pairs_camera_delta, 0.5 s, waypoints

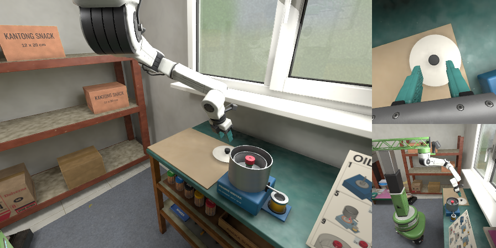R 192 63 861, 38 68 63, 61 33 -72, 43. Base. Camera 562, -2 -90 -43

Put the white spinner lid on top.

position x=+21 y=+60 z=+50 rotation rx=+0.1 ry=+0.1 rz=-0.7 | base forward=+0 left=+0 turn_left=+0.0
